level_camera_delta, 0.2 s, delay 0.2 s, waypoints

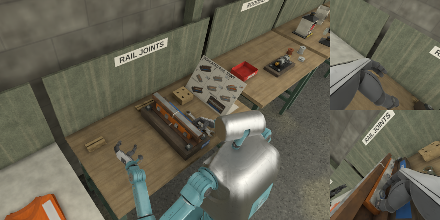R 292 1215 965, -78 18 -60, -60 2 80, 22, tips 15 21 125, 15 73 125, 6 43 74. L -119 1148 765, 16 26 95, 99 0 -17, 72, tips 15 -3 125, 24 -90 125, 6 -90 125. Base. Camera 1329, 6 74 67, 100 -8 0

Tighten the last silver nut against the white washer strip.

R501500500514500512499t500500500i500500500m500500500 L500500501499501500500t500500500i500500500m500500500 B500500500
